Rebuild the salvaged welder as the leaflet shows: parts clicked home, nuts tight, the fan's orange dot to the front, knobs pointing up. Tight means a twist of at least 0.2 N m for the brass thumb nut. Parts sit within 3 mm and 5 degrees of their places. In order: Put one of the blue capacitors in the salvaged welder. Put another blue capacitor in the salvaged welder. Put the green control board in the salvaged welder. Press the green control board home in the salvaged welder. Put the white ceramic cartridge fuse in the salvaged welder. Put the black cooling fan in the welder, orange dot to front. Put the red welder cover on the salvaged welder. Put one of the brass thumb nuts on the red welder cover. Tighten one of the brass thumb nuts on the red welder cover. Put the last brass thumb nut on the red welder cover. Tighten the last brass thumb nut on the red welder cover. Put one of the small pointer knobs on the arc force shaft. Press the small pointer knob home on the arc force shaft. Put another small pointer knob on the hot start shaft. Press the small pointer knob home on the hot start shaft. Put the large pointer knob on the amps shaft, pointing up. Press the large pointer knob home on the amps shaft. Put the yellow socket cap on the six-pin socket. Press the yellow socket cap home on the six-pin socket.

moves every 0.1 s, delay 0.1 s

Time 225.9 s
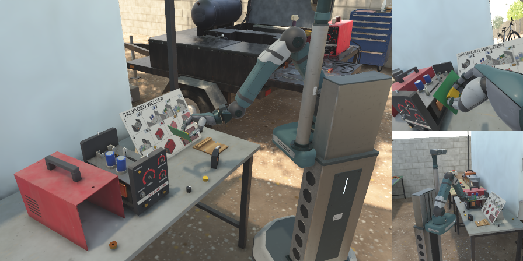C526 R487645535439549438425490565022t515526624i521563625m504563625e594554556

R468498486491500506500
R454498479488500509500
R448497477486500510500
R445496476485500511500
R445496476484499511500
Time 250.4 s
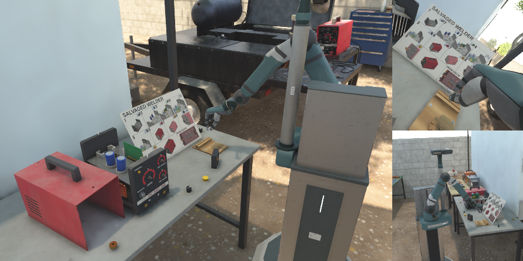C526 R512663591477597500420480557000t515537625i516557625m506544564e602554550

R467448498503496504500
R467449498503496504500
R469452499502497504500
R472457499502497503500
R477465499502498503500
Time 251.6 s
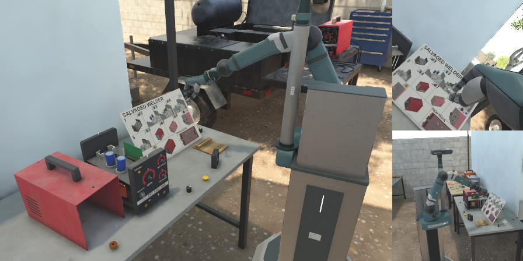C526 R488627590468595505417470548000t515537625i516557625m506544564e605552545

B488500497
B478500494
B469500491
R500500499 B461500488
B454501486
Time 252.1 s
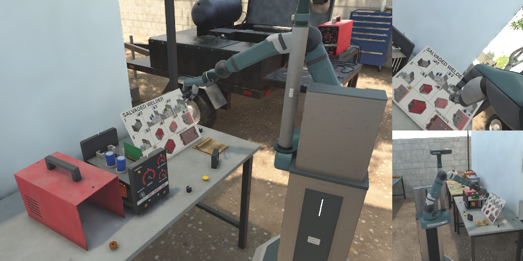C526 R486627585468595505418470549000t515537625i516557625m506544564e602552538

B448501485
B442501485
B436501484
B432501482
B430501482
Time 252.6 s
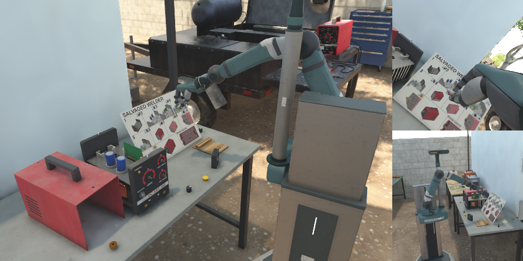C526 R477627567468595507421470553000t515537625i516557625m506544564e591552514

B429501481
B428501481
B429501481
B431501481
B434501482
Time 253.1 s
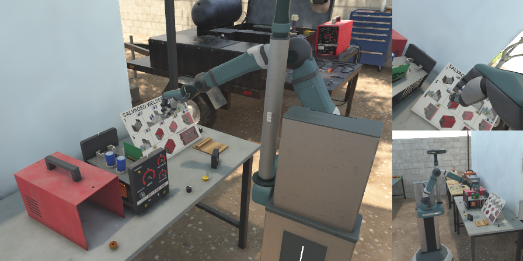C526 R464627544469595509425470558000t515537625i516557625m506544564e574552484

B438501484
B443501485
B450501487
B457501489
B465501491
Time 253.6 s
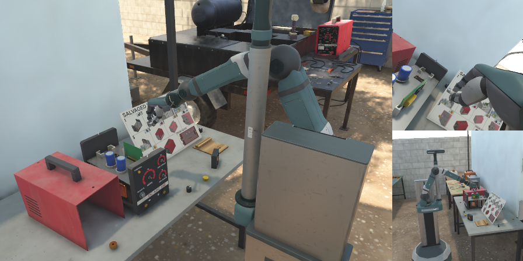C526 R453627527469595511428470562000t515537625i516557625m506544564e558552459

B472501494
B481500497
B491500499
hold
hold
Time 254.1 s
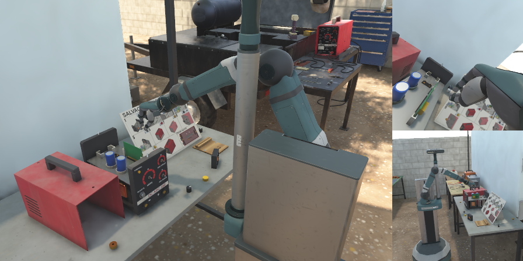C526 R447627518470595512430470564000t515537625i516557625m506544564e551552449

hold
hold
hold
R497500501
R482500502497499497500
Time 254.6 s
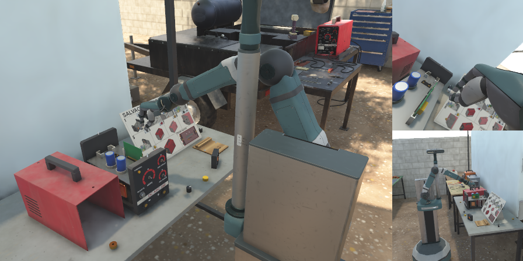C526 R447627518470595512430470564000t515537625i516557625m506544564e551552449

R464500504494498494500
R449503507491498491500
R442509508491498490500
R446521506492498491500
R454532504493499493500t502511496m500501499
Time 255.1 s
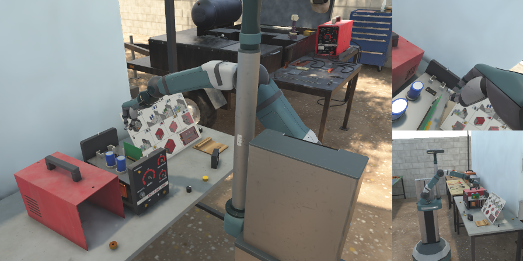C526 R428629520481598500425486565000t515537625i516557625m506544564e534565458

R467539502495500495500
R478540501498499497500
R486536501499499499500
R490531501499500500500
R494526500499500500500
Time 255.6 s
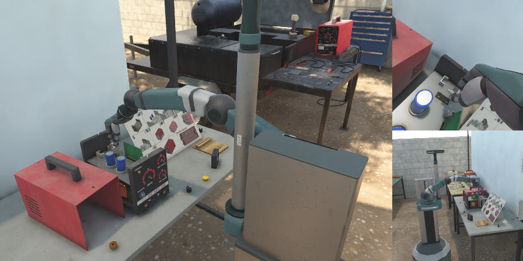C526 R412648521491599491423499564000t516537624i516557625m506545563e517590465

R497520500
R499510500
hold
hold
R500500500500500500500
R500500500
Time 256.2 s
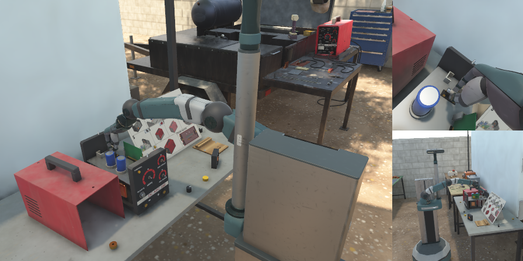C526 R410657522491599491423500564000t516537624i516557625m506545563e515595466

R500501500
R500503499
R500505499
R500506500500500499500
R500505500
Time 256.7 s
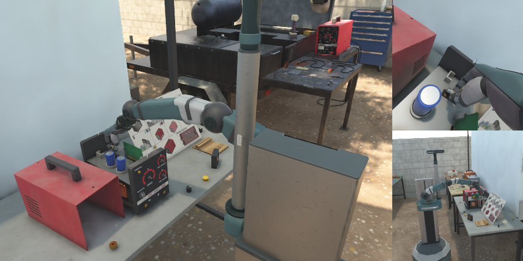C526 R410658521492599490423500564000t516537624i516557625m506545563e515596466

R500505500
R501505499
R501505500
R500505500
R500506500500500500500
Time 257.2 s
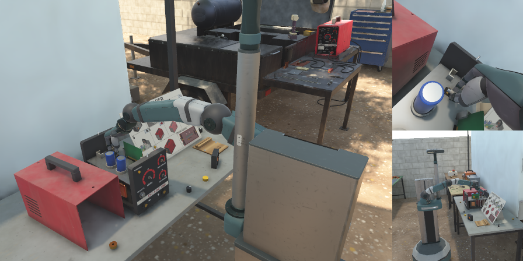C526 R410661521492599490423500564000t516537624i516557625m506545563e514597466

R500507500
R500500500
hold
hold
hold
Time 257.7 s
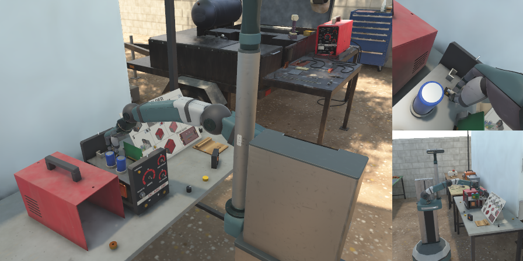C526 R410661522492599490423500564000t516536624i516556625m506545563e514597467

hold
hold
Rt501508498i501493498
Rt500502499i500498499
Rt500499500i500501500
Rt500497500i500503500
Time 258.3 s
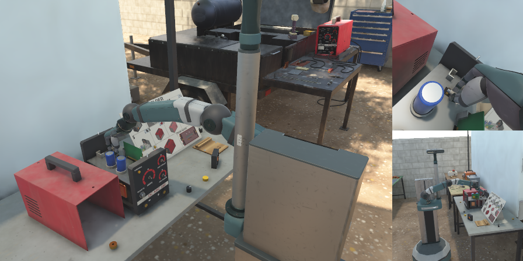C526 R410661522492599490423500564000t516536624i516556625m506545563e514597467

Rt500496500i499505500
hold
hold
R500499499i500501500m500500502
Ri500501500m500497504
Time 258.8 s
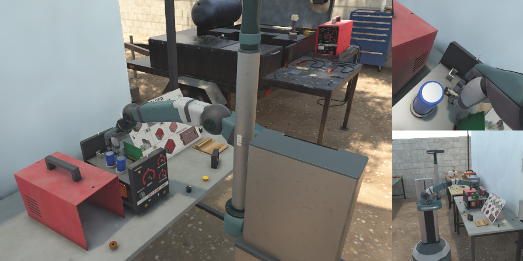C526 R410661522492599490423500564007t516531624i515561625m506545563e514597467

Rm500499505
R501498500m500498505
R501496500m500500507
R500494500t500501500m500500507
R500494500i500499500m500502504
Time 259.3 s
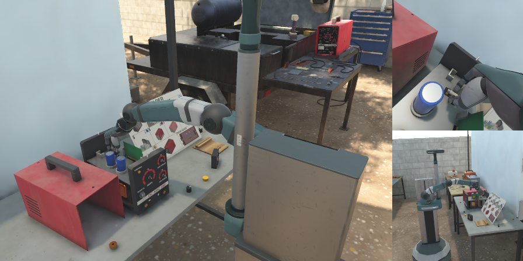C526 R410660521492599490423500564006t516531624i515563625m506543569e515596466

R500495500m500501502
hold
hold
Rt500501500
Rt499505500i500496500
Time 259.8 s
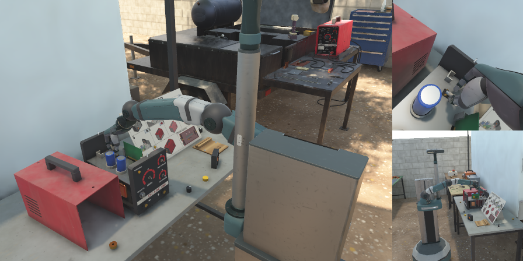C526 R410658521492599490423500564006t516532624i516562625m506544574e515596466

hold
Rt499505500i500496500
Rt500505500i501495500
Rt500505500
Rt500505500i500495500
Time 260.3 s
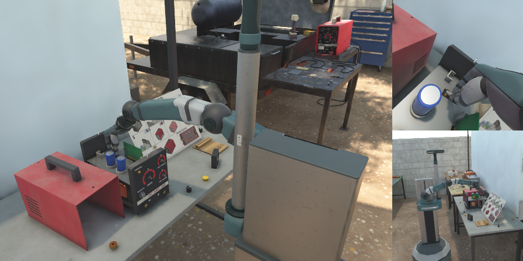C526 R410658521492599490423500564000t515538625i516557625m506544574e515596466

Ri500495500
Rt501508497i501492497
R500501500t503526489i505475488m500500497
R500503500t504531485i506471484
R500505500t503522490i504480490m500500497
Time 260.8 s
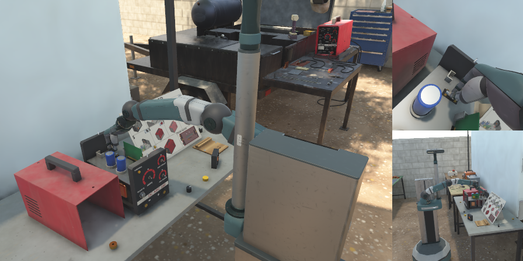C526 R410658521492599490423500564000t515543624i517552625m506544574e515596466

R501506500t504527486i505474486m500500497
R501508500t508543471i510459470m500500497
R500510500t510548464i512454462m500500497
R500512500m500500497
R500514501t510547465m500500497
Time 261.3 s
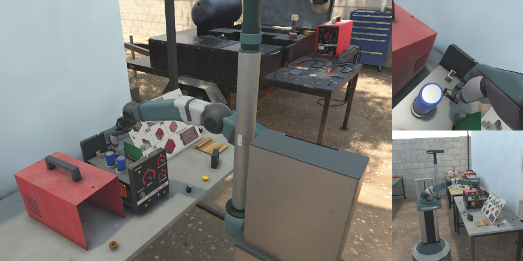C526 R410659521492599491423500564000t513545623i517552625m506544568e515596466

R500517501m500500497
R500519501m500500497
R500521501
R500524501m500501498
R499502502499500499500
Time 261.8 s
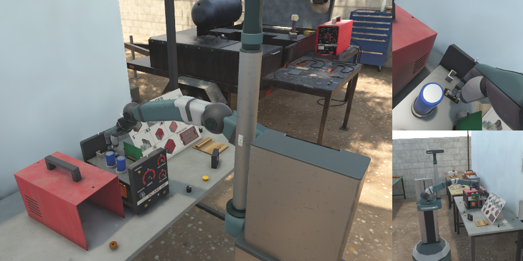C526 R410659521491599491423498564000t513546623i517552625m507544564e515596466

hold
Rt511544467i511454463
Rt512539473i510458469
Rt512527481i505481485
hold
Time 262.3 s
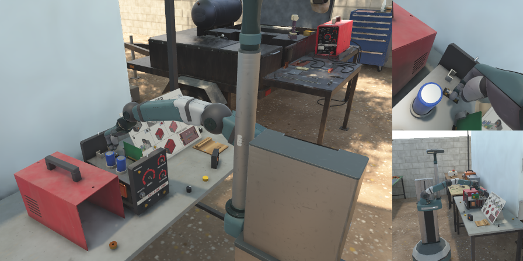C526 R410660522492599490424500564000t509560615i521531614m506547562e515597466

R501496499500500500500t511523484i504483486
R502490501t509517489i504487490m500500499
R502483502t507510494i503493496m500501498
R503477502t506503498i502500500m500501498
R503473502t505496502i501506504m500501498
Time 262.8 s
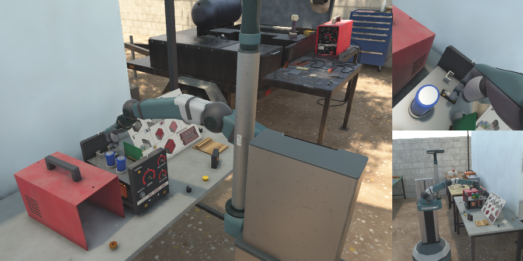C526 R410657522492599490424500565000t510561615i520533616m506548562e515595466

R503471503500501500500t504489504i500512506
R503471503t503484507i499517508m501500498
R502472503t502477508i500517507m501496508
R502477502t502481507m500496513
R501488501
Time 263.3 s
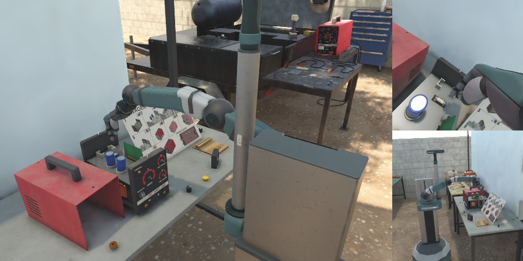C526 R412641523492599490424500565000t509550619i519545623m506547562e516593466

hold
Rt501498501i499501500
Rt501500501i499499500
Rt502500501i499500500
R501500500t501491503i498513503m500501507
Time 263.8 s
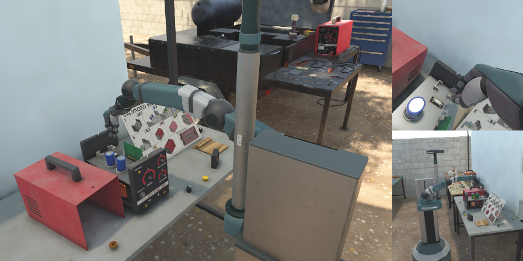C526 R412638524492599491424500565000t512537623i519554626m506544574e516593467

Rt501475503i499533502m499507529
Rt501463501i502543499m498534547
Rt502463498i504539496m498554541
Rt501474496m499549521
Rt501484496i502514496
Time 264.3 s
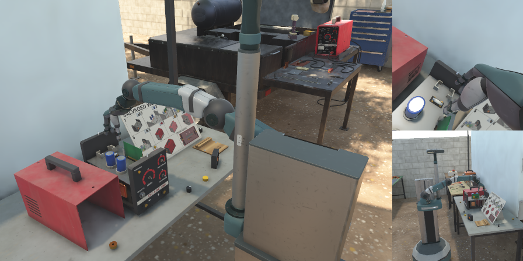C526 R412638524492599491424500565064t514503627i519592628m504572621e516593467

Rt500493498m501515500
hold
hold
R513497501498505503500t500505502i500501500m500499500
R527494502497509506500t500519504i500493502m500493500
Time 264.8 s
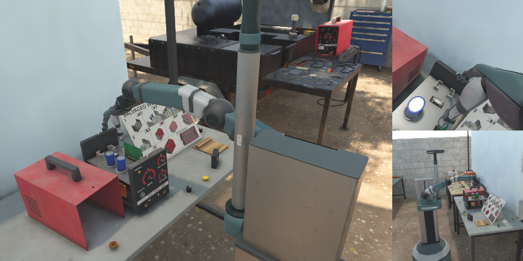C526 R412638524492599491424500565096t515488623i521601626m504606626e516593467

R541490502497513509500t500504501i500498500m500496500
R548491503496515510500t500502500m499500500
R552492504495517511500t501517502i500491502m500494501
R553492503495517511500t500498499i500505498m500498499
R551494502495516511500t500507501i500501500m500496500
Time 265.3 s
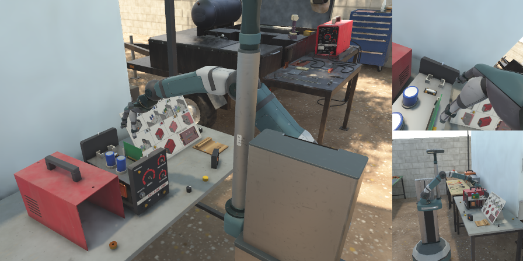C526 R429635525475596489440494580088t515496625i521595627m504602626e535565460

R548498502495515510500t501521499i499489501m500492500
R546503501496514510500t500495499i500505498m500501500
R545508499496514511500t500507500i500499500m500497500
R543514497496513511500t500480497i501512497m500506499
R542520496496513510500m500504500
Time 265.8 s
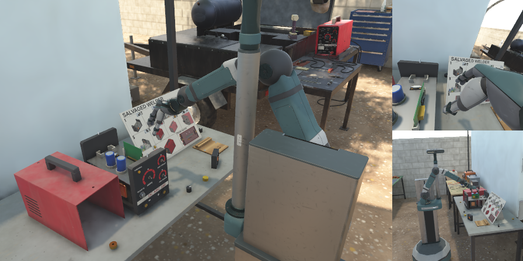C526 R456633526450586492469491595072t515508627i521593627m504596626e553552452

R543527495496513511500
R544533493496513512500t500494499
R544536492496513513500
R543536492496513513500
R541533492496512512500
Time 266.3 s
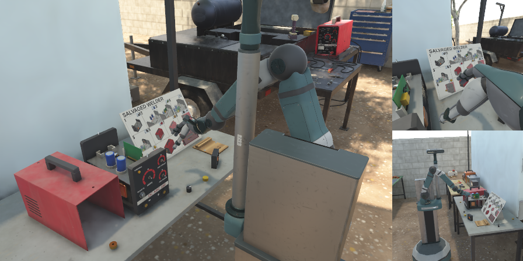C526 R476645523433574500492493599090t515495624i521599625m504600626e560549450

R538530493497511511500
R530525495498509509500
R523520496498507507500
R513511498499504504500
R506503499
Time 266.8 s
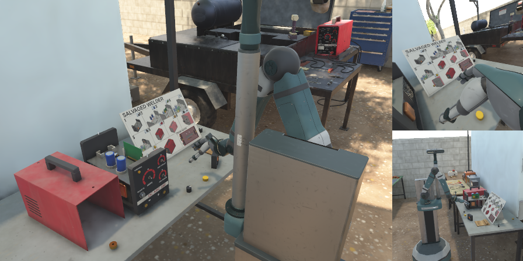C526 R494660520420560510513500599091t515494624i521600625m504600626e558552457

hold
R500500500500500500500
hold
B508500496
B522500487
